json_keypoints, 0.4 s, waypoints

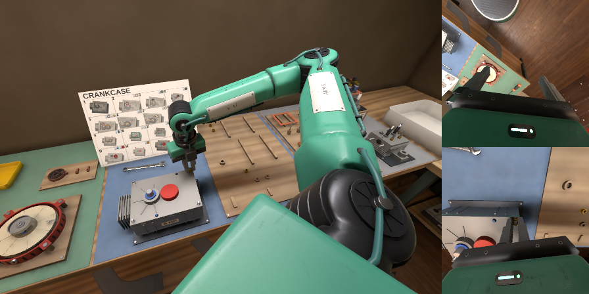R 479 -323 97, 0 0 -100, -34 -94 0, 12. L 465 316 428, 0 0 -100, 0 100 0, 110. Base. Head -49 42. Camera 110 -62 597, 49 -56 -68, -75 -66 0
{"right": {"points": [478.7, -322.4, 217.5, 484.6, -307.4, 97.5, 473.6, -337.7, 97.5]}, "left": {"points": [465.1, 316.4, 548.2, 464.8, 381.4, 428.2, 464.8, 251.4, 428.2]}, "base": [0.0, 0.0, 0.000], "head": [-0.849, 0.739]}

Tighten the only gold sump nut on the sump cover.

{"right": {"points": [479.2, -323.1, 217.7, 483.3, -314.8, 97.6, 474.3, -332.7, 97.8]}, "left": {"points": [465.0, 316.2, 548.2, 464.8, 381.2, 428.3, 464.9, 251.2, 428.2]}, "base": [0.1, -0.1, 0.000], "head": [-0.847, 0.739]}
